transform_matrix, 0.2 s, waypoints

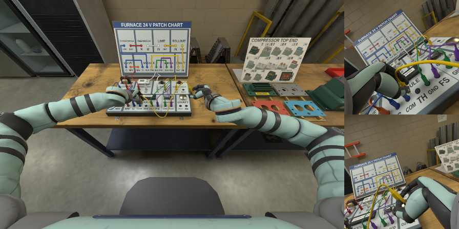R 497 -80 235, 44 77 -47, 87 -50 0, 3, tips 15 27 90, 15 47 92, 5 37 53. L 569 177 104, 16 -23 -96, -99 0 -17, 3, tips 13 -31 104, 20 -45 105, 4 -48 105. Base. Head 0 49. Camera 113 0 586, 59 0 -80, 0 -100 0
right matrix: 0.235 0.869 0.436 0.497 0.408 -0.496 0.767 -0.080 0.882 -0.002 -0.470 0.235; gripper: 0.003; thumb: 0.015 0.027 0.090; index: 0.015 0.047 0.092; middle: 0.005 0.037 0.053
left matrix: -0.037 -0.986 0.164 0.569 -0.974 -0.001 -0.227 0.177 0.224 -0.168 -0.960 0.104; gripper: 0.003; thumb: 0.013 -0.031 0.104; index: 0.020 -0.045 0.105; middle: 0.004 -0.048 0.105
base: 0.000 0.000 0.000
head: 0.000 0.851

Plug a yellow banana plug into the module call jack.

right matrix: 0.235 0.869 0.437 0.497 0.408 -0.496 0.767 -0.080 0.883 -0.002 -0.470 0.236; gripper: 0.000; thumb: 0.016 0.034 0.087; index: 0.017 0.041 0.089
left matrix: -0.037 -0.986 0.164 0.569 -0.974 -0.001 -0.227 0.177 0.224 -0.168 -0.960 0.105; gripper: 0.000; thumb: 0.013 -0.045 0.099; index: 0.018 -0.038 0.102; middle: 0.005 -0.040 0.101
head: 0.001 0.849
